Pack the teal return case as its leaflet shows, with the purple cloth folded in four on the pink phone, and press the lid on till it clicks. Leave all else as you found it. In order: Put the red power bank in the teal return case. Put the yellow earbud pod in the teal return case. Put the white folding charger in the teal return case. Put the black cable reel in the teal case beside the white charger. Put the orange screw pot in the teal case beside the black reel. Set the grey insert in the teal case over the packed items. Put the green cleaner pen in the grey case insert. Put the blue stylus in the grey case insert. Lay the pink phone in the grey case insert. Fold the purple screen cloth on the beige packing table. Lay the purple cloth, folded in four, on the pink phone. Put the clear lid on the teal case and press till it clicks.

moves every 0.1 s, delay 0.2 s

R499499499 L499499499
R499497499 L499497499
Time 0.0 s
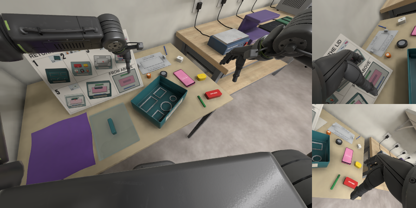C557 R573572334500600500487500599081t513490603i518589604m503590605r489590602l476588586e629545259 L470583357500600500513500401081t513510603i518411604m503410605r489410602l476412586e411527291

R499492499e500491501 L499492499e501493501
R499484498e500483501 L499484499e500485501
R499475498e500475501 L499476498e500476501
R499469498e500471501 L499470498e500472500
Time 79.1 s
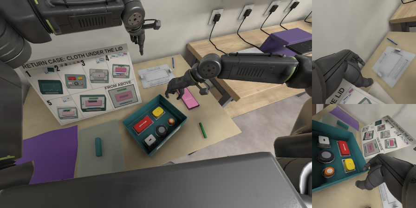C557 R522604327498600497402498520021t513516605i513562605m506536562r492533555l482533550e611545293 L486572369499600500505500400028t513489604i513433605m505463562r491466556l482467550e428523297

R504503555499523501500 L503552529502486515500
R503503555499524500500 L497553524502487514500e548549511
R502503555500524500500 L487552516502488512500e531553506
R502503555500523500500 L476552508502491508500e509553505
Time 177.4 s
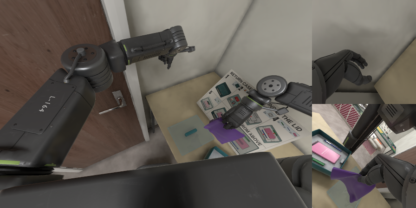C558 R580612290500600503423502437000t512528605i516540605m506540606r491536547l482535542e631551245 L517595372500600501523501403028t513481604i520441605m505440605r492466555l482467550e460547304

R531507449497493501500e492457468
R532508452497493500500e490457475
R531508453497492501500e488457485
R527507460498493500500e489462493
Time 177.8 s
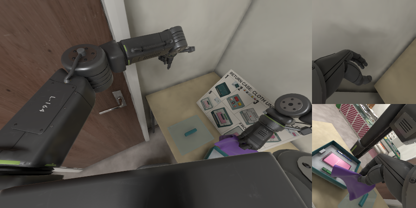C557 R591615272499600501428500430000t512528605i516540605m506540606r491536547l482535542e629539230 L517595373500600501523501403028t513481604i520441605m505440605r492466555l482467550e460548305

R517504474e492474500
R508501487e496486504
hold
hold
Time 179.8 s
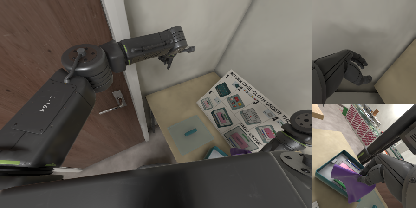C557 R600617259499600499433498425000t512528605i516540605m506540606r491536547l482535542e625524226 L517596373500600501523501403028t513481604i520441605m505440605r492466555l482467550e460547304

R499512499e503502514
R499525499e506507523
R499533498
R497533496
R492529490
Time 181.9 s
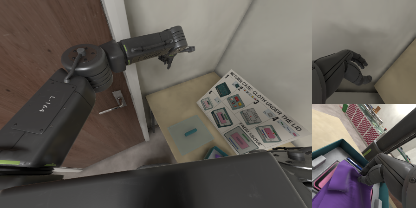C557 R583655239499600499433499425000t512528605i516540605m506540606r491536547l482535542e630547248 L517595373500600501523501403028t513481604i520441605m505440605r492466555l482467550e460547304

hold
R498500498
hold
hold
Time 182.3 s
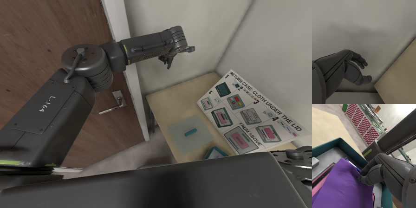C557 R580657236499600499433499425000t512528605i516540605m506540606r491536547l482535542e630550249 L517595373500600501523501403028t513481604i520441605m505440605r492466555l482467550e460547304

hold
Rt502521493i501491496m498493495l500500501
Rt501509497i502498499m499502498r500499503l501499502
Rt500496499i503514501m499514499r500498507l500499504
Rt500491499i501518501m499517499r500499504l500499504
Rt500489500i500519500m499516500r500500502
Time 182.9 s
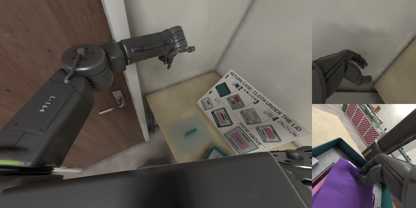C557 R580657236499600499433499425001t513529605i520542605m506543606r492535549l482534544e630550249 L517595373500600501523501403028t513481604i520441605m505440605r492466555l482467550e460547304

Rt500493500i500509499m500508500r500500502
Rm500502500l500500501
Rl500500501
R499493499r500500501l500500501
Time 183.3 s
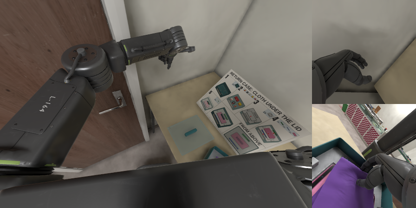C557 R580657236499600499433499425028t513519604i520560605m505559605r492534553l482533547e630550249 L517595373500600501523501403028t513481604i520441605m505440605r492466555l482467550e460547304

R499483499r500500501l500500501
R499471501500501500500
R499464504500504500500l501500501
R498467511500509500500
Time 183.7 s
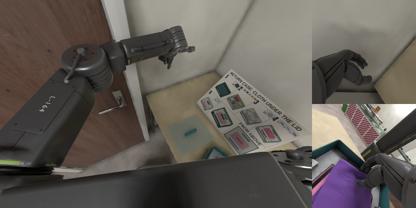C557 R580654236499600499433499425029t513518604i520560605m505559605r492534555l481533549e630548248 L517595373500600501523501403028t513481604i520441605m505440605r492466555l482467550e460547304

R496479521500515500500
R495490528500520500500
R495495532500523500500l500499501
R495496532500524500500
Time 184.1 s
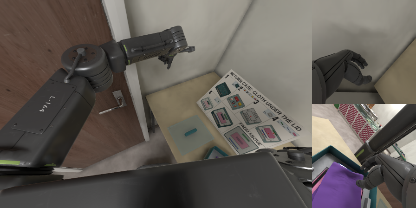C557 R580644242499600499425499434029t513518604i520560605m505559605r492534555l482533549e630538244 L517595373500600501523501403028t513481604i520441605m505440605r492466555l482467550e460547305

R495496532500524500500
R493497532500524500500
R491497531500523500500
R489497532501523499500
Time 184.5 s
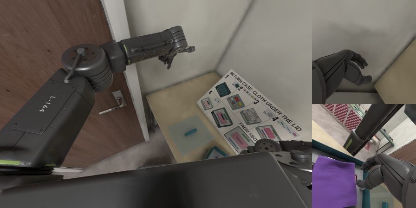C557 R578642253499600498409498459029t513518604i520560605m505559605r492534555l482532550e630537242 L517595373500600501523501403028t513481604i520441605m505440605r492466555l482467550e460547304

R487497532501523499500
R486497531501523499500
R485497531501523500500
R485497531501524500500
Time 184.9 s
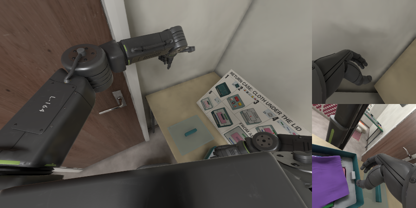C557 R574642265499600499401499487029t513518604i520560605m505559605r492534555l482532550e630538243 L517595373500600501523501403028t513481604i520441605m505440605r492466555l482467550e460547304

R484498531501524499500
R484498531501524499500e501510509
R484498531501523499500
R484498529501523500500
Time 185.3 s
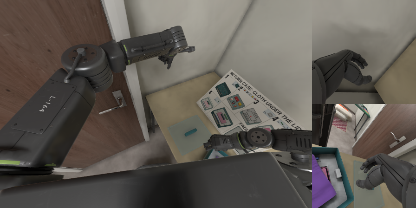C557 R569641277500600499401500516029t513518604i520560605m505559605r492534555l482532550e630541246 L517595373500600501523501403028t513481604i520441605m505440605r492466555l482467550e460547304

R485500527501524500500
R486503525501524500500
R488505523501524500500
R489507521501524500500
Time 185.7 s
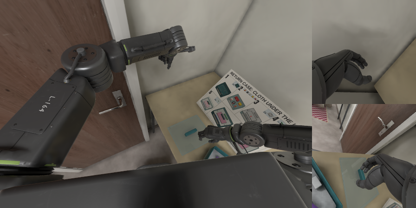C557 R564641287501600499410501543029t513518604i520560605m505559605r492534555l482532550e630545248 L517595373500600501523501403028t513481604i520441605m505440605r492466555l482467550e460547304

R489509520501524500500
R489509520501524500500
R489509519501524500500
R490509519500524500500
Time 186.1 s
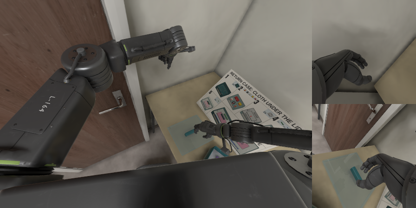C557 R561644295501600500426501567029t513518604i520560605m505559605r492534555l482532550e630553252 L517595373500600501523501403028t513481604i520441605m505440605r492466555l482467550e460547304

R490510518500524501500
R491514515500520501500
R494521510501514500500
R496522505
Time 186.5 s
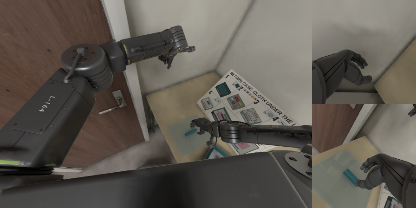C557 R557648302500600499448501586029t513518604i520560605m505559605r492534555l482532550e628560260 L517595373500600501523501403028t513481604i520441605m505440605r492466555l482467550e460547304

R498515501
R499507499
hold
hold
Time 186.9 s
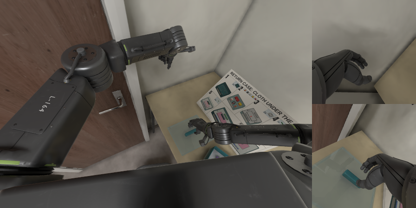C557 R556654304500600500456500590029t513518604i520560605m505559605r492534555l482532550e625566265 L517595372500600501523501403028t513481604i520441605m505440605r492466555l482467550e460547304

hold
R500510499500501500500t500498500i500503500m500503500
R501520499500502500500
R501524499500502500500t500498500
R501521499
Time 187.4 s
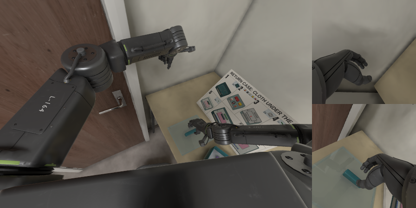C557 R556656304500600500456500590030t513518604i520561605m505560605r492534555l482532550e625567266 L517595373500600501523501403028t513481604i520441605m505440605r492466555l482467550e460547304

R500517499e494509508
R499514499
R499508499
hold
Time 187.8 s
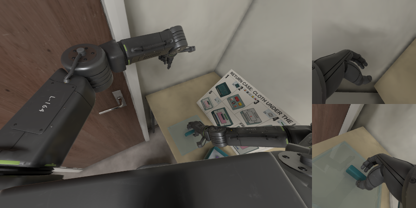C557 R557664304500600500458500591034t512516604i520563605m505562605r492534555l482532550e623572268 L517595372500600501523501403028t513481604i520441605m505440605r492466555l482467550e460547304

hold
R499500499
hold
Rt500503500i500498500m500498500
R499499499t500505500i500496500m500496500
Rt500505500m500496500
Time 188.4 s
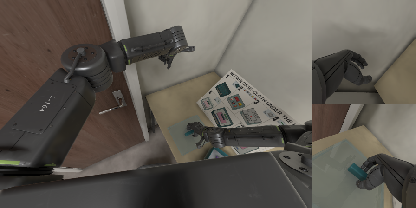C557 R557666304500600500458500591034t512516604i520563605m505562605r492534555l482532550e622573269 L517595372500600501523501403028t513481604i520441605m505440605r492466555l482467550e460547304

Rt500504500i500496500m500496500
Rt500504500i500496500m500496500
Rt500504500m500496500
Rt500504500i500496500m500496500
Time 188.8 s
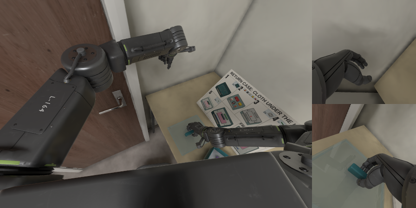C557 R557666304500600500458500591024t513522604i520559605m505558605r492534555l482532550e622573269 L517595372500600501523501403028t513481604i520441605m505440605r492466555l482467550e460547304

Rt500504500i500496500m500496500
Rt500499500m500495500
Rt500501500i499500500m500499500
Rt501510497i499498499m500497498l500501499
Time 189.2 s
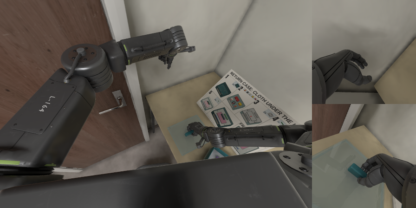C557 R557666304500600500458500591016t513525605i520554605m505553605r492534555l482532550e622573269 L517595372500600501523501403028t513481604i520441605m505440605r492466555l482467550e460547304

Rt502519494i499494498m500494497r500500498l501500498
R499498499t502523491i499491497m500490495l501500498
R499488499t502521492i499490497r500500498l501500498
R499477499m499489495r500500498l501500498
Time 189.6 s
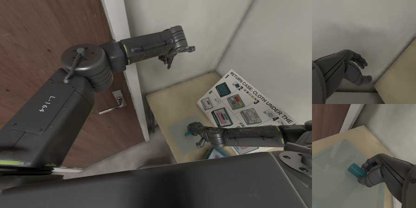C557 R557666304500600500458500591013t513527604i520553605m505553605r492534554l482533549e622573269 L517595372500600501523501403028t513481604i520441605m505440605r492466555l482467550e460547304

R499464500500499500500r500500498l500500498
R498457501500497500500r500500498l500500498
R497458503500490499500
R496464505501484499500r500500498l500500498
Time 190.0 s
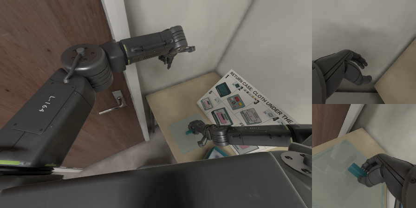C557 R557658304500600500457500590013t513527604i520553605m505553605r492534552l483533546e624569267 L517595372500600501523501403028t513481604i520441605m505440605r492466555l482467550e460547304

R496469506501479499500
R498472504501478500500
R503476497500477500500r500501498l500501499
R508480488500478500500
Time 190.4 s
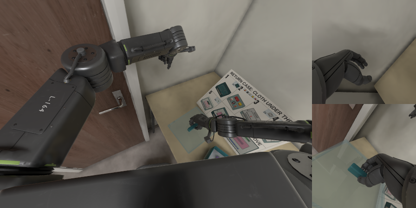C557 R556645307501600500441500580013t513527604i520553605m505553605r492534550l482533544e627561263 L517595372500600501523501403028t513481604i520441605m505440605r492466555l482467550e460547304

R513484479500478500500
R517487473500478501500
R519488470500477501500r499501499l500501499
R519489470500478500500
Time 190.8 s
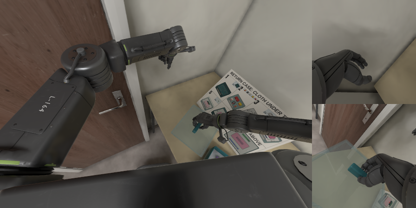C557 R559638302501600501421501561013t513527604i520553605m505553605r492535548l482534544e629554256 L517595372500600501523501403028t513481604i520441605m505440605r492466555l482467550e460547304

R519489470499478500500
R519489470499477500500
R519489470499477500500e499486475
R519489469499477501500e498490474
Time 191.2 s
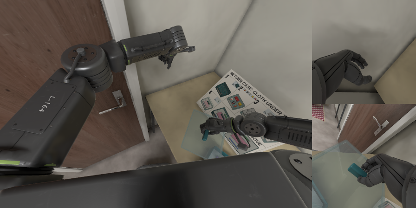C557 R567635292501600501407500538013t513527604i520553605m505553605r491536547l482535543e630547245 L517595373500600501523501403028t513481604i520441605m505440605r492466555l482467550e460547304

R518489469498477501500
R518489468498477501500
R518490469499477500500
R517493469499477500500
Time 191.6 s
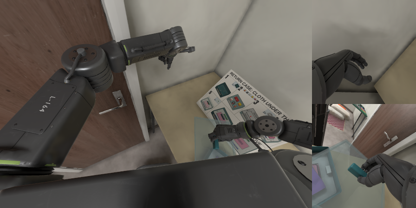C557 R573631282500600500401500511013t513527604i520553605m505553605r491536547l482535543e630542235 L517596373500600501523501403028t513481604i520441605m505440605r492466555l482467550e460548304

R515498468499477500500
R513504468499477500500
R512508468499477499500
R511511468499477499500
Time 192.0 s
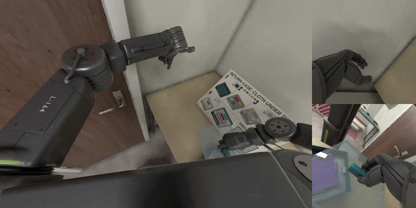C557 R579629272499600500401499484013t513527604i520553605m505553605r491536547l482535543e629539229 L517596373500600501523501403028t513481604i520441605m505440605r492466555l482467550e460548304

R510511467499477499500
R510511468500477499500
R510510468500477499500
R509510468500478499500
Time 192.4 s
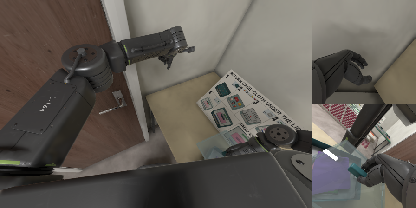C557 R584633261499600500410499457013t513527604i520553605m505553605r491536547l482535543e629538228 L517596373500600501523501403028t513481604i520441605m505440605r492466555l482467550e460548304

R509511468500478500500e500501502
R508512471500479500500
R506516478500484500500
R503519486500490499500
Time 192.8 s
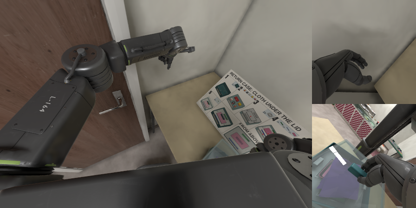C557 R587637250500600500425500434013t513527604i520553605m505553605r491536547l482535543e629537229 L517596373500600501523501403028t513481604i520441605m505440605r492466555l482467550e460547304

R501515494
R500508497
hold
R499500498
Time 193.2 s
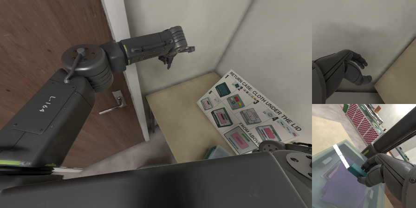C557 R589643246500600500434500425013t513527604i520553605m505553605r491536547l482535543e629539233 L517595373500600501523501403028t513481604i520441605m505440605r492466555l482467550e460547304

hold
hold
hold
hold
R499504499500499501500
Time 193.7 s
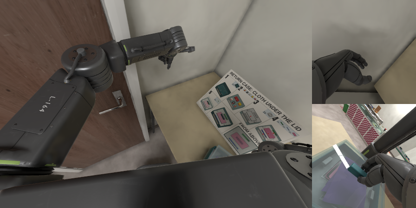C557 R589644245500600500433500425013t513527604i520553605m505553605r491536547l482535543e630540234 L517595373500600501523501403028t513481604i520441605m505440605r492466555l482467550e460547304

R498509498
R498510498500499501500
R498508499501499501500
R499506499
R499505499
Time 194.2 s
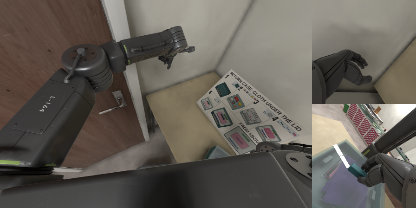C557 R589647245499600500434499425013t513527604i520553605m505553605r491536547l482535543e630542236 L517595373500600501523501403028t513481604i520441605m505440605r492466555l482467550e460547304

Rt501520492i498489496m500490496
hold
hold
R500503499t502524489i498487495m499488494
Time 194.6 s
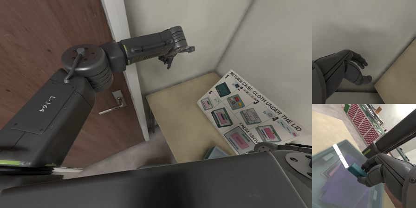C557 R589649245498600501435499424013t513527604i520553605m505553605r491536547l482535543e630543238 L517595373500600501523501403028t513481604i520441605m505440605r492466555l482467550e460547304

R500506499t504536480i497481492m499482490
R499508498t505537478i497480491m499481489
R499510499t506537478i499480491m501481490
R499512500t508538477i503481493
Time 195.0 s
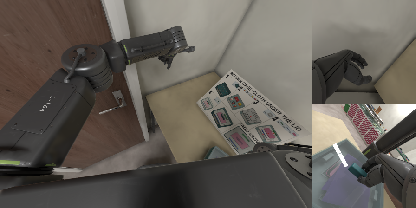C557 R589650245498600500435499424012t512528604i518553604m503552604r491536547l482535543e630543238 L517595373500600501523501403028t513481604i520441605m505440605r492466555l482467550e460547304

R499514500
R499514499
hold
R502512499
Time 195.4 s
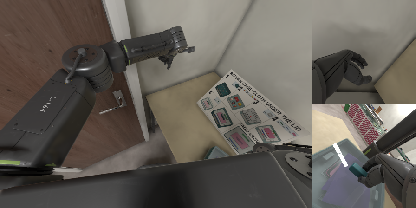C557 R589651246499600501435499424011t513528604i518552604m506551604r491536547l482535543e631544239 L517596373500600501523501403028t513481604i520441605m505440605r492466555l482467550e461548304

hold
hold
R502507499
R502503499
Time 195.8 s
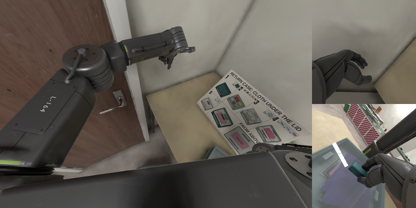C557 R589651246499600500434499424011t513527604i519551604m506551602r491536547l482535543e632545240 L518596373500600501523501403028t513481604i520441605m505440605r492466555l482467550e461548305

R502498499
R501495499
hold
R501496498
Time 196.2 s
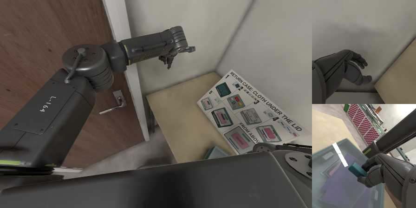C557 R589650245498600501434499424012t513527604i519552605m507551604r491536547l482535543e631544239 L518595373500600501523501403028t513481604i520441605m505440605r492466555l482467550e461547304

hold
hold
hold
R498499499
R498501499
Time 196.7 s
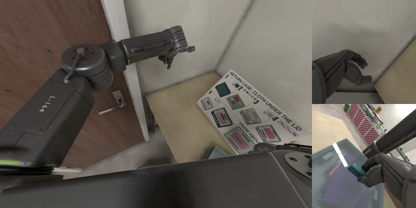C557 R589650245498600500435499424012t513527604i520552605m507551604r491536547l482535543e630544238 L517595373500600501523501403028t513481604i520441605m505440605r492466555l482467550e460547304

R498502499
hold
R499501499
hold
hold
